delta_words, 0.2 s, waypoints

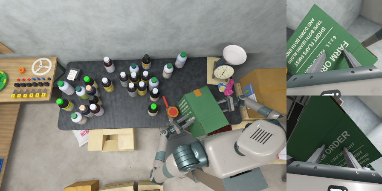R 611 1341 332, -95 14 -28, -30 -56 77, 76. L 384 1328 241, 86 -10 50, 27 -74 -61, 75. Base. Camera 2279, -2 95 32, 100 2 0

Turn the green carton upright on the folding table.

R left 11 up 23 away 2 tipnear 4 ccw 1 tipright 2 close 1 L right 6 up 25 away 11 tipnear 4 tipright 3 open 1 B500500500
